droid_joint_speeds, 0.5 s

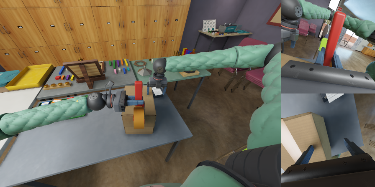R joints 101 62 -113 124 87 -75 -104, 631 -298 244, 1 2 -100, -27 -96 -3, 100. L joints 67 40 -85 131 -31 17 112, 469 -135 384, -27 -96 0, -95 27 17, 22. Torso joints 746. Base. Camera 140 -27 751, 70 -22 -68, -31 -95 0

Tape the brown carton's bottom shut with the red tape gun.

[0.00, 0.00, 0.00, 0.00, 0.00, 0.00, 0.00, 0.10, 0.00, -0.01, 0.02, -0.04, 0.02, 0.03, -0.01, 1.00, 0.000, 0.000, 0.000, 0.000]
